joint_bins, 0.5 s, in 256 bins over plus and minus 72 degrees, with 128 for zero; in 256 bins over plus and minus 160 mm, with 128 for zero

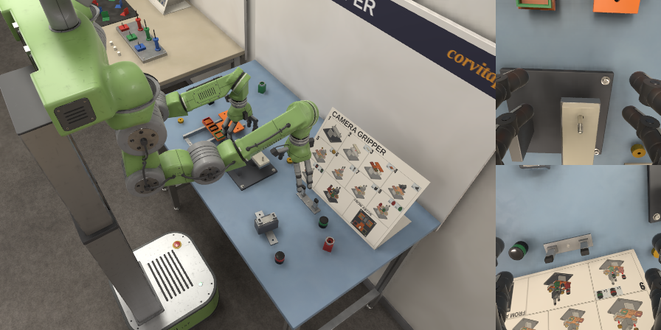R joints 12 -9 75 46 121 147 30, 510 -289 190, 0 0 -100, 21 98 0, 126, tips 18 -74 147, 18 74 147, -18 74 147, -18 -74 147. L joints -20 1 42 64 130 136 -30, 503 43 97, 0 -2 -100, 100 1 0, 89, tips 18 53 146, 18 -52 146, -18 -51 147, -18 52 147. Torso joints 824. Base. Camera -48 -881 1174, 34 54 -77, 84 -55 -1

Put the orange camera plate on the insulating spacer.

128 128 128 128 128 128 128 255 128 128 128 128 128 128 128 128 128 128 128 128 152 117 133 132 129 125 104 182 128 128 128 128 128 128 128 128 128 128 128 128 128 128 128 128
